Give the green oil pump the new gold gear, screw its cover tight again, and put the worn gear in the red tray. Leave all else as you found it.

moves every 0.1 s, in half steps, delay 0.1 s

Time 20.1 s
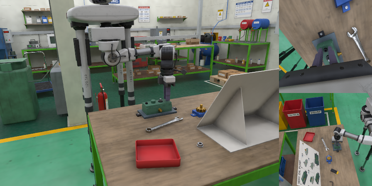C519 R530591484500600500507500400019e540537574

R500500500502622500500e501512498
R500500500500622500500
R500500500500620500500
R500500500500620500500
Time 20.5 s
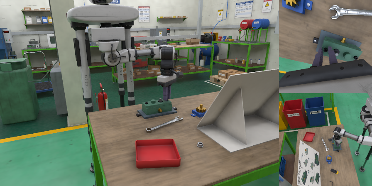C519 R531590484500600500427500431019e540539574

R500500500502614500481
R500500500502576500500
R500500500500534500500
R500500500500510500500
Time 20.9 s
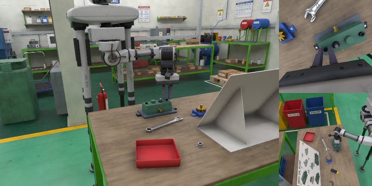C519 R530590484500600500400500490016e540540574

hold
hold
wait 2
R500500500500452500500
R500500500500402500500e500502502
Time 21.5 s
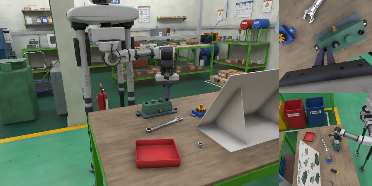C519 R530590484500600500400500493011e540540574

R500500500500380500500
R500500500500380500500
R500500500500380498500
R500500502500378498500
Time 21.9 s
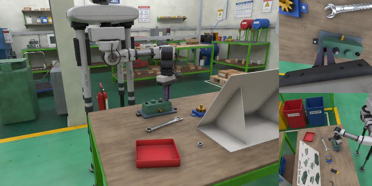C519 R530590484500600500434500425011e540540573

R500500502498378500500
R500500502498378500500
R500500502500380500500
R500500502500380500500e500494498
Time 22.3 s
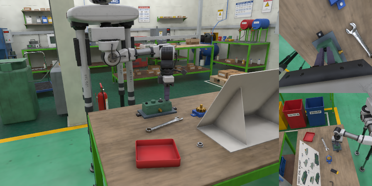C519 R530590484500600500516500401011e540537574

R500500502500378500500
R500500502500378500500
R500500502500378500500
R500500502500378500500
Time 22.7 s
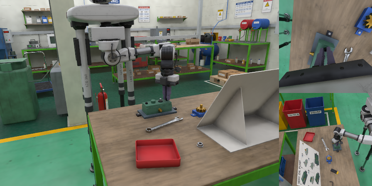C519 R530590484500600500586500449011e540535574

R500500502500378500500
R500500502500380498500
R500500502500380498500
R500500502500378500500
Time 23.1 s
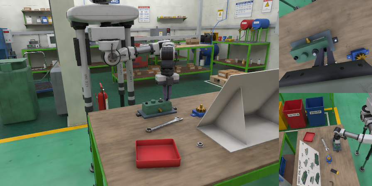C519 R530590484500600500594500534011e539531574

R500500502500378500500e498490500
R500500502500380500500
R500500502500380500500
R499500502500378500500
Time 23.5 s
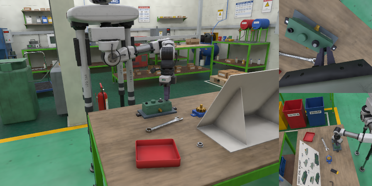C519 R531590484500600500533500594011e539528574

R500500502500378498500
R500500502500378498500
R500500502500378500500
R500500500500386500510e497484497
